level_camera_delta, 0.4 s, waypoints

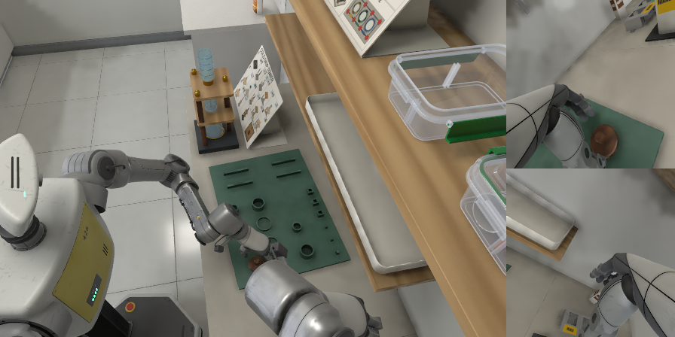R 146 671 172, 0 100 0, 100 0 1, 104, tips 9 -10 133, 25 112 135, 7 113 135, -11 113 131. L 17 1133 504, 0 100 0, -97 0 25, 65, tips 12 -10 134, 26 -91 136, 7 -91 135, -11 -43 71. Base. Camera 1200, 0 78 62, 100 0 0

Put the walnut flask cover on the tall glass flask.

R500500500 L500509499500500500469t503484500i500516500m500517500r500500499 B500500500
